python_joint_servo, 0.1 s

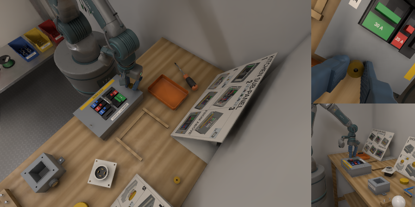R joints 3 11 125 -2 50 -108, 410 -25 82, -10 -3 -99, -95 -29 11, 23. Torso joints 103. Base. Camera 781 -261 713, -30 34 -89, 76 65 -1
arm.servo_j([0.046, 0.185, 2.185, -0.041, 0.873, -1.884])
arm.gripper.move(0.023)
torso.move(0.103)
base.move(0.000, 0.000, 0.000)

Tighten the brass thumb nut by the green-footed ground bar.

arm.servo_j([0.057, 0.187, 2.183, -0.007, 0.878, -1.664])
arm.gripper.move(0.000)
